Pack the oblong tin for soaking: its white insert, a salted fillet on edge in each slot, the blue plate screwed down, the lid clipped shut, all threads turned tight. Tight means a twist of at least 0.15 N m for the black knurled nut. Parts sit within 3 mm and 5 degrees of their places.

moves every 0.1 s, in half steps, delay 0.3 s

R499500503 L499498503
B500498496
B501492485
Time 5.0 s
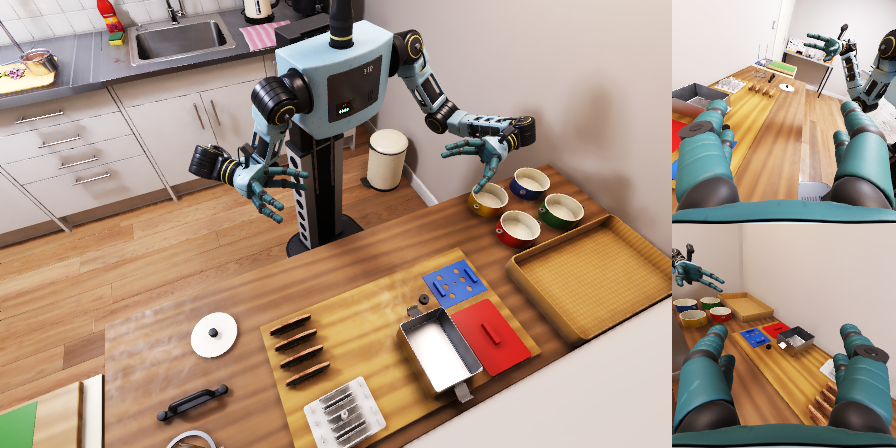C551 R472635379592514463466480408112t519434631i519566631m481566631r481434631e436680453 L584649416416514447446476580112t519566631i519434631m481434631r481566631e592669505

B502484470
B503476456
B504470444
B504465434
B504461428
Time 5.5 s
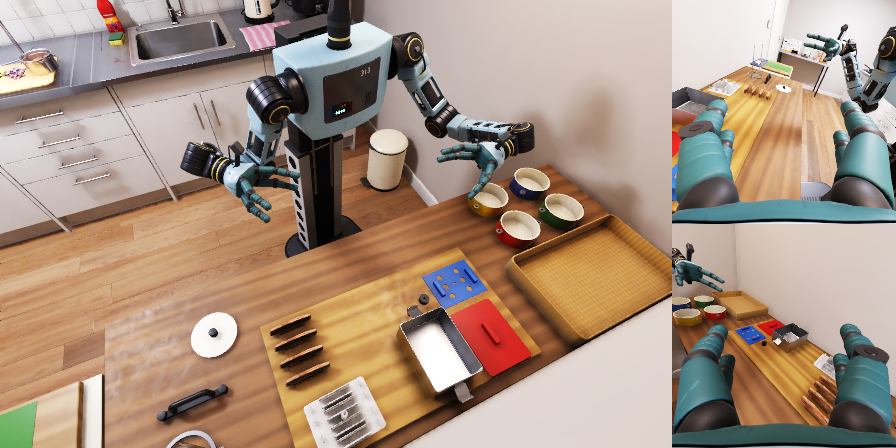C551 R459635377589514456459480411112t519434631i519566631m481566631r481434631e429680453 L574649405412514454452476584112t519566631i519434631m481434631r481566631e589669493

B503460425
R497498503 L497498503 B503460426
B503463430
B504466437
B503472447
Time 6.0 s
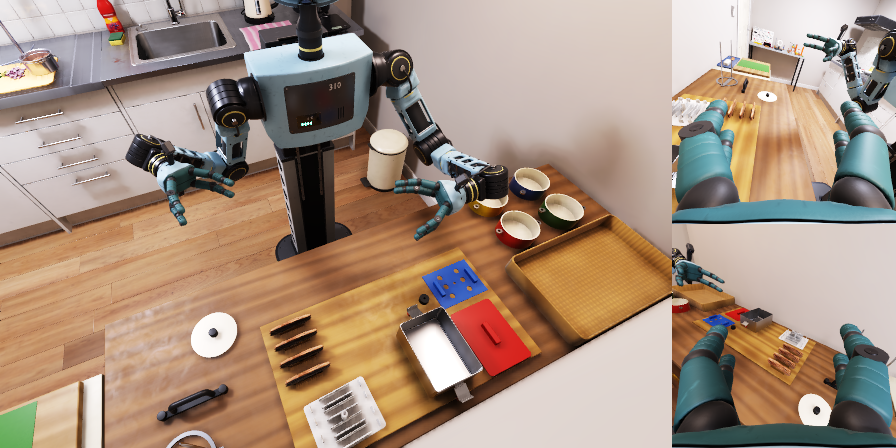C551 R414636377575514435438481424112t519434631i519566631m481566631r481434631e405680459 L533649374403514478475476594112t519566631i519434631m481434631r481566631e570669456

B503479460
B502487474
B501494488
B502496491
B507492481
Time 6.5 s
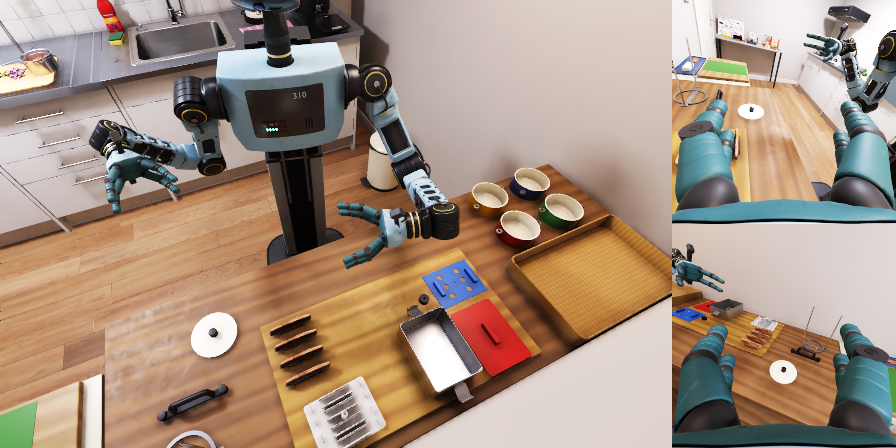C551 R384636383562514423425481436112t519434631i519566631m481566631r481434631e391680465 L500649360401514496492476597112t519566631i519434631m481434631r481566631e552669434

B512486464
B516480450
B520475440
B522471432
B523469427
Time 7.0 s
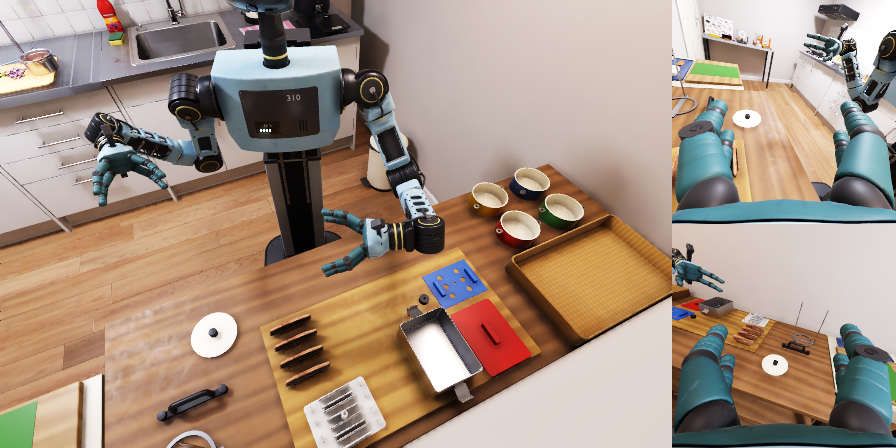C551 R373635386554514417419480444112t519434631i519566631m481566631r481434631e385680467 L486649352401514505502476597112t519566631i519434631m481434631r481566631e543669420

B523469425
B523470427
B521472433
B518475441
B515480452
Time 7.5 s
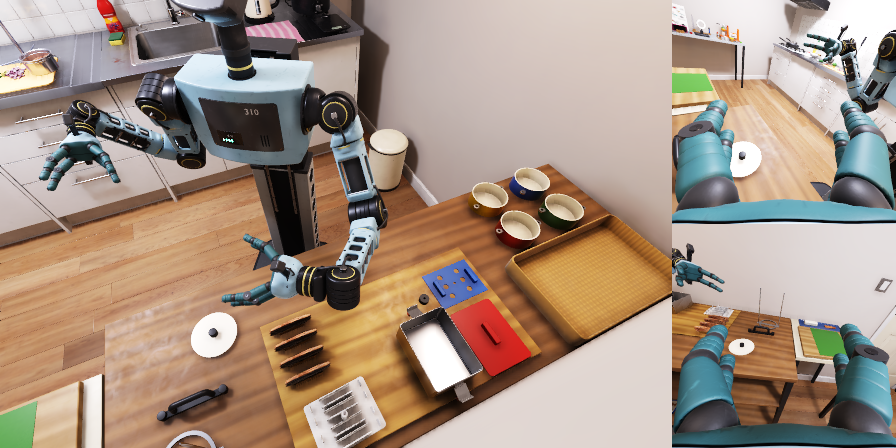C551 R337635399531514406408481467112t519434631i519566631m481566631r481434631e372680474 L438649336406514531527476593112t519566631i519434631m481434631r481566631e512669387

B511486465
B506493481
hold
hold
hold
